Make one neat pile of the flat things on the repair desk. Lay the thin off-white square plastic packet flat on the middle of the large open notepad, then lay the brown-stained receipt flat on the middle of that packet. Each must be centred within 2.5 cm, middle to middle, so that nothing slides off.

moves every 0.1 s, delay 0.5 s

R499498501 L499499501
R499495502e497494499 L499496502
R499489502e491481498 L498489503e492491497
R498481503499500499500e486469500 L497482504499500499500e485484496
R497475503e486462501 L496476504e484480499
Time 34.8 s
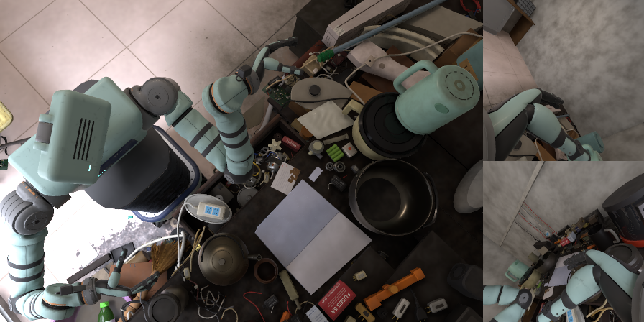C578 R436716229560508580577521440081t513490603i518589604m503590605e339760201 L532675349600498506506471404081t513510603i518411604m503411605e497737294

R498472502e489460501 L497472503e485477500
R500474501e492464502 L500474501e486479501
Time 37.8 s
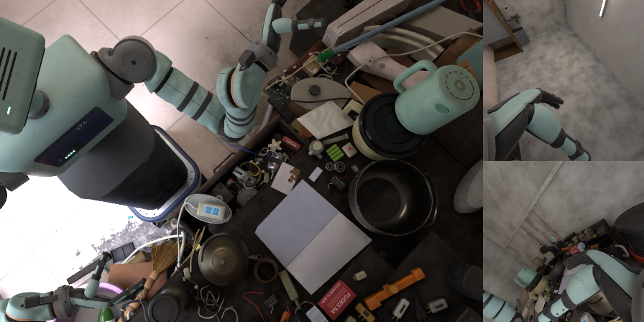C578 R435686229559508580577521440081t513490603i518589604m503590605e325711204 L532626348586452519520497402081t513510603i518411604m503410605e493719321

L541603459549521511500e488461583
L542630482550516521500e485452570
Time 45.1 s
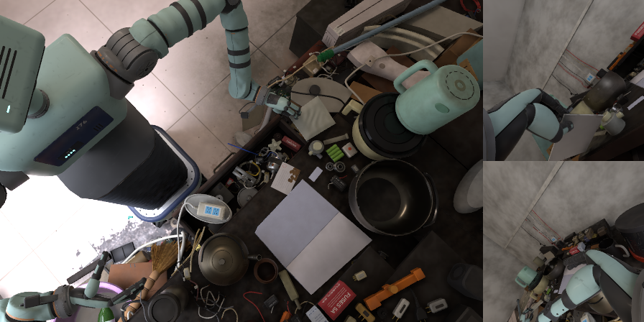C578 R436686229559508580577521440081t513490603i518589604m503590605e325711204 L545758341573560467446580525000t513467602i517456604m503456602e489693406

hold
hold
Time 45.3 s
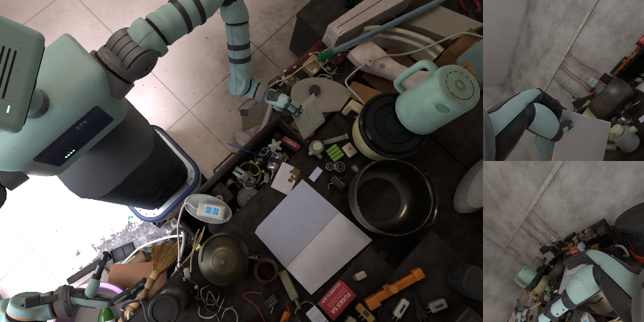C578 R436686229559508580577521440081t513490603i518589604m503590605e325711204 L545748340574557465448582524000t514465601i518456605m504456603e489684406

L496493495
L494486488
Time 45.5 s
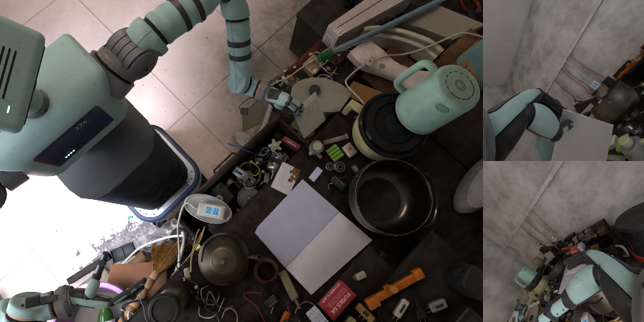C578 R436686229559508580577521440081t513490603i518589604m503590605e325711204 L545745339575557465449582524000t514465601i518456605m504456603e489682406

L493482479500501499500
L492481470
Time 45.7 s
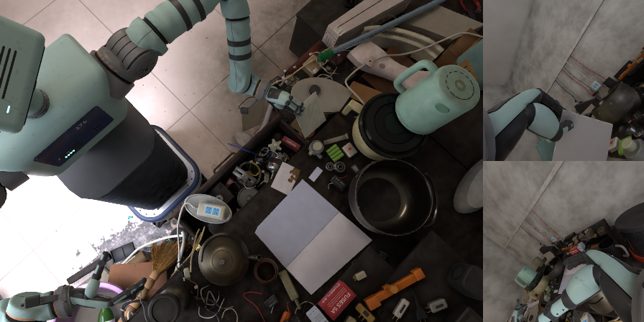C578 R436686229559508580577521440081t513490603i518589604m503590605e325711204 L545744339575556465449583524000t513466602i516456605m504456603e489682406

L494484461500502500500t502484494i500516492m500506497
L498488454t502481491i500519490m500507496
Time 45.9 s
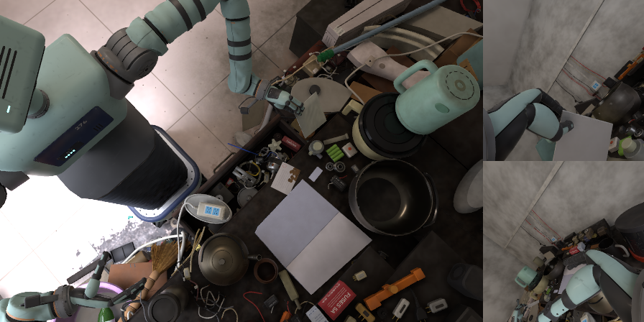C578 R436686229559509580577521440081t513490603i518589604m503590605e325711204 L545744339575556465449583524000t513466602i516456605m504456603e489681406

L500492451500503500500t502478489i499520488m500508495
L501494450499503500500t502477488i498520488m500509494
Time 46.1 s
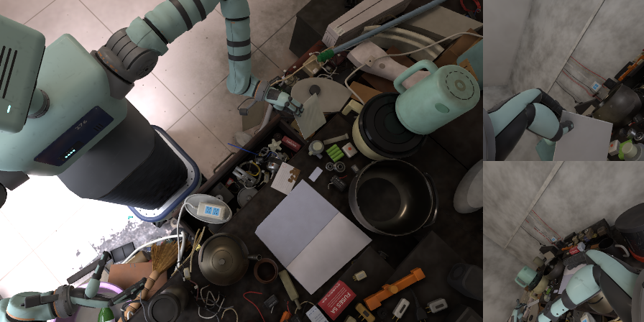C578 R436686229559509580577521440081t513490603i518589604m503590605e325711204 L543741336575556465449583524000t513467602i516456605m504456603e490681405

L502496450499503499500
L502497450500504499500t503477488m502509495
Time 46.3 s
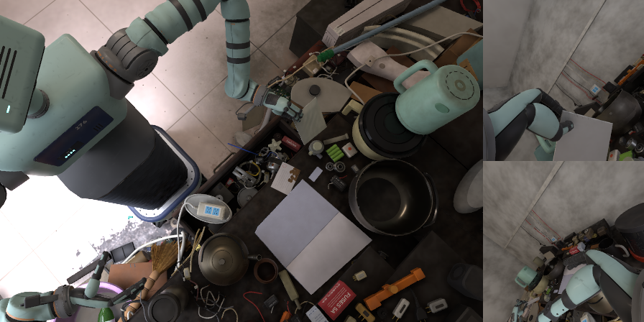C578 R436686229559509580577521440081t513490603i518589604m503590605e325711204 L542738330575556464450583524000t513467602i516456605m504456603e490681405

L503498450500504500500
L503499450500503500500
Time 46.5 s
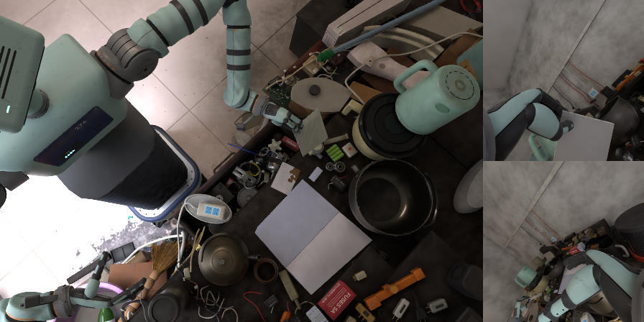C578 R436686229559509580577521440081t513490603i518589604m503590605e325711204 L542735317574556463450583525000t513466602i518457605m504456603e493692401

L503500451500503500500
L504500450500503500500
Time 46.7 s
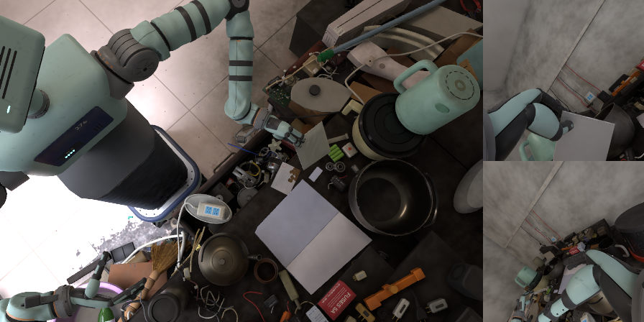C578 R436686229559509580577521440081t513490603i518589604m503590605e325711204 L542734309573556462450583525000t513466602i518457604m503456603e495696398

L505501450500503500500
L506502451500503499500
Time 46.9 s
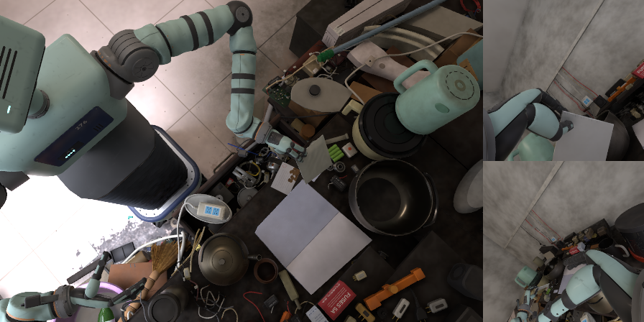C578 R436686229559509580577521440081t513490603i518589604m503590605e325711204 L543734298573556460451583527000t513466602i517457604m502456603e497704392

L507502452499503499500
L509504452499503500500m497510494
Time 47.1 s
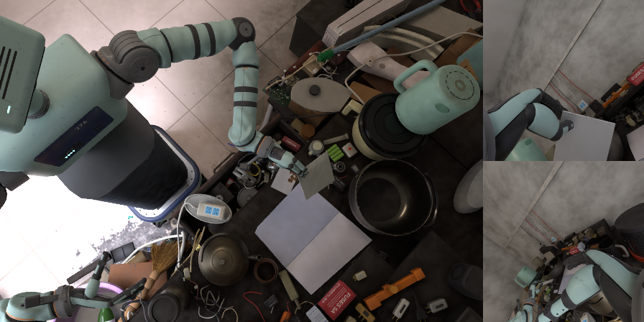C578 R436686229559509580577521440081t513490603i518589604m503590605e325711204 L544734286572556459452583528000t513466602i518457604m507456603e499711383

L512507452
L514509455500502500500
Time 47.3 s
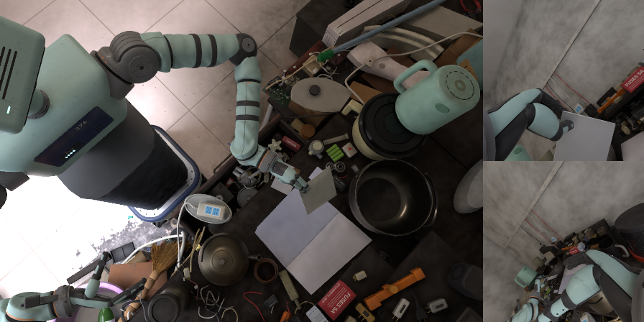C578 R436686229559509580577521440081t513490603i518589604m503590605e325711204 L545735272571556457452583529000t513466602i518457604m507456603e501718369

L515510462
L515511469
